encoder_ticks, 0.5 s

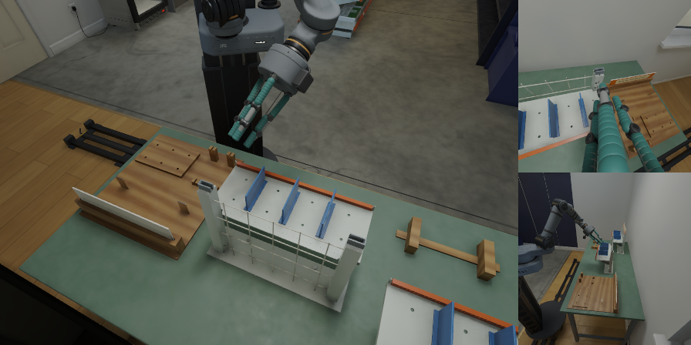R joints 3 -35 34 104 -87 71 57, 680 -4 333, 50 -64 -58, -20 -74 64, 32. Torso joints 823. Base. Camera 1171 -12 768, -66 6 -75, 12 99 -3
2082,1655,2431,3227,1054,2861,2696,32,823,0,0,2048

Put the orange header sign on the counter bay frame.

2082,1655,2430,3228,1054,2863,2695,32,823,52,84,1856
